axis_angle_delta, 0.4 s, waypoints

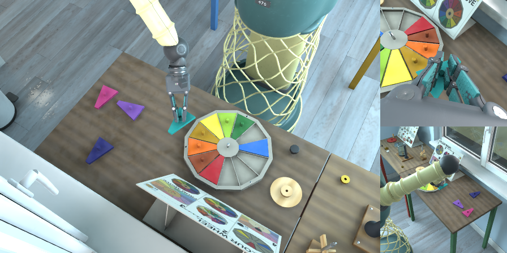R 685 -57 915, 60 41 -68, 55 -84 -2, 13. Camera 1171 336 1977, -39 -28 -88, -53 85 -4

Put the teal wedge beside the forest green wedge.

position: -6.6 14.7 0.0; rotation: 0.04 0.15 -0.99 14.7; gripper: 0.0
